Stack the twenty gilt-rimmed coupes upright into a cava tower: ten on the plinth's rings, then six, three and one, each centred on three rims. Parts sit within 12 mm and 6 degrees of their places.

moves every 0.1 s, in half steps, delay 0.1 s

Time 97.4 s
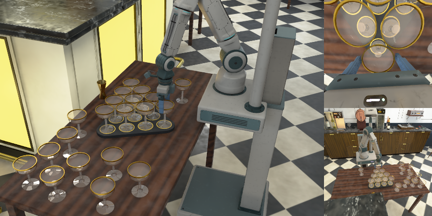C533 R503724600500600500527500596097e541587624

R496452499500488500500
R487464500500482500500
R480468498500474500500
R476470498500468500500
R471472497500466500500
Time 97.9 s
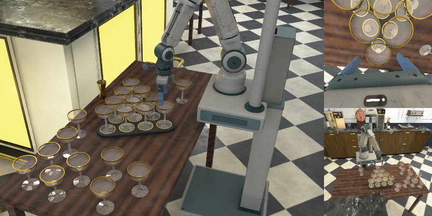C533 R501714600500600500514500599106e547584626

R465474497500466500500
R463478496500466500500
R463486496500466500500
R465494497500472500500
R471500497500478500500
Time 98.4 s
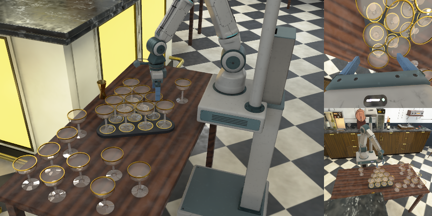C533 R492707599500600500482500598106e545585629

R478508499500488500500
R485512499500494500500
hold
hold
hold
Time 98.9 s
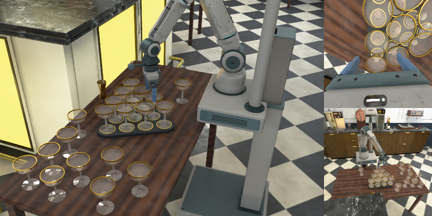C533 R487709599500600500471500596106e540587630

hold
hold
B496500504
B487500513
B475499525
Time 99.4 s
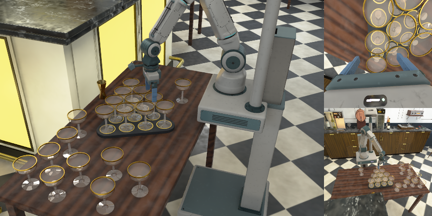C533 R489709597500600500470501596106e542587629

B463499536
B454498544
B446498551
R502500500 B440497557
B435496561
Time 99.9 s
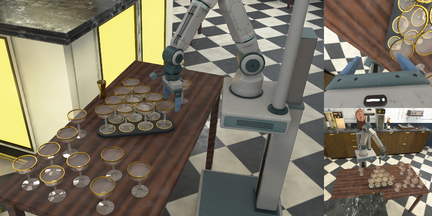C533 R515709576500600500457500590106e560587617

B432496564
R502498500 B432496563
B434496561
B438496559
B443497553
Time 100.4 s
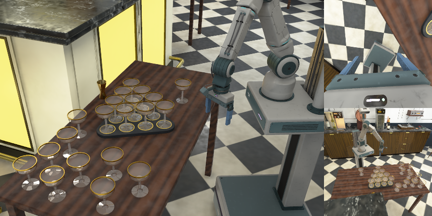C533 R568709549500600500435500576106e604587599

B450498545
B458498537
R496502501 B469499529
B480499519
R496502501500500500500 B492499508
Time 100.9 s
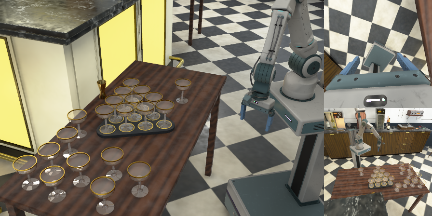C533 R597709541500600500426500567106e626587596

R496500501 B503499506
B514500512
B524500525
B534501537
B543501546
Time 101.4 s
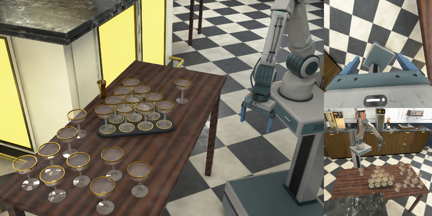C533 R594709537500600500423500564106e623587593

B551502553
R501502498 B558503559
B563504565
B567505568
B569505569
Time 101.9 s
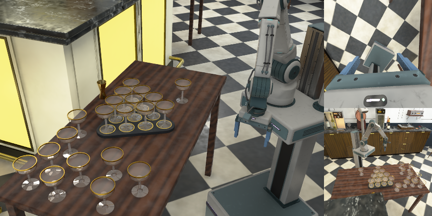C533 R584709512500600500412500547106e602587574

B570505568
B569505566
B566505563
B562504558
B556504552
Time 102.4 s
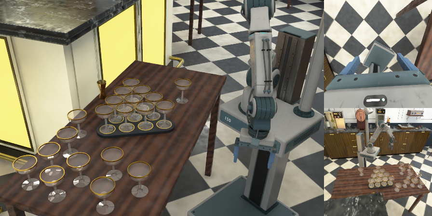C533 R579709476500600500402500522106e578587538

B549503545
R500498500 B540503537
B531502527
B521502518
R500500503 B511501507
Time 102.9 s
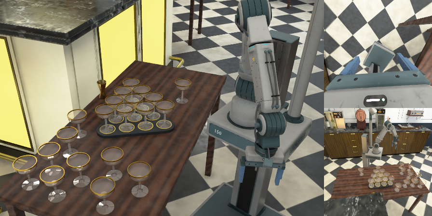C533 R580709458500600500400500509106e571587519

B503501499
R500498503 B501501492
B503501485
B506501476
R497502500 B508501466
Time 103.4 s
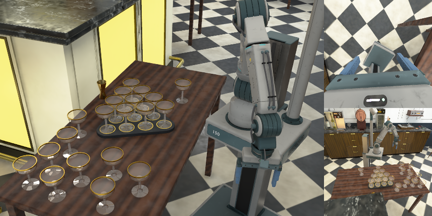C533 R574709457500600500401500513106e568587519

B510501456
R497500500 B512501448
B513500441
R497500500500502500500 B514500433
B515500427
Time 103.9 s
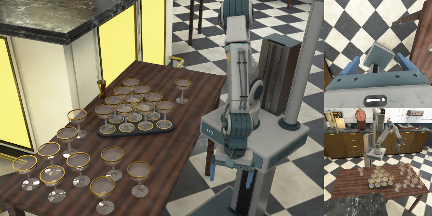C533 R550709459500600500405500531106e555587521

B517500421
B518499416
B519499411
B520499409
B520499408
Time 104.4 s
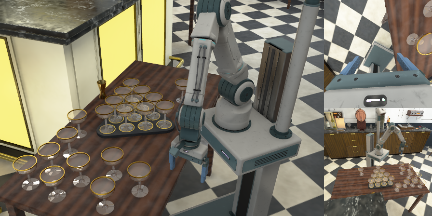C533 R515709471500600500417500556106e536587529

B520499406
B520499406
B520498407
B519498409
B519498413
